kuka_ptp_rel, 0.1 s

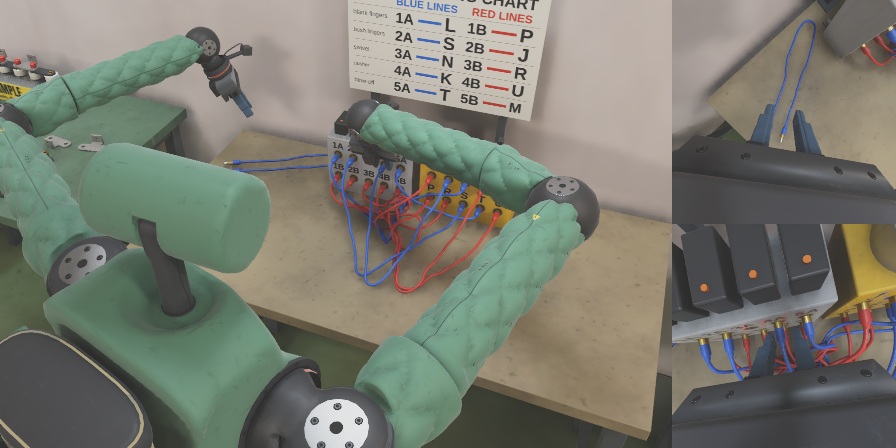R joints 96 8 -97 89 67 -73 72, 838 237 137, 48 12 -87, 25 -97 0, 24. L joints 104 78 -101 92 104 -70 -29, 784 635 180, 32 -27 -91, -64 -76 0, 27. Torso joints 628. Base. Camera -256 -527 1076, 58 49 -65, 62 -78 -3

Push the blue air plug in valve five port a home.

R: PTP_REL {A1 -0.07, A2 1.06, A3 0.10, A4 0.83, A5 -0.28, A6 0.15, A7 -0.40}
L: PTP_REL {A1 -0.02, A2 -0.02, A3 -0.01, A4 -0.05, A5 0.02, A6 0.01, A7 -0.03}
